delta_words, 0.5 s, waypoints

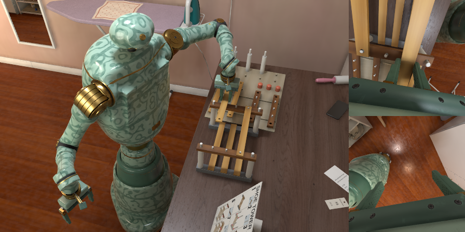R -413 1185 700, 0 100 0, -60 0 -80, 110. L 216 1085 1235, 0 100 0, -95 0 30, 29. Base. Camera 1305, -2 70 72, 100 3 0

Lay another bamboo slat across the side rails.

R right 0 tipaway 0 L left 41 down 7 near 124 ccw 1 close 10 B500499500
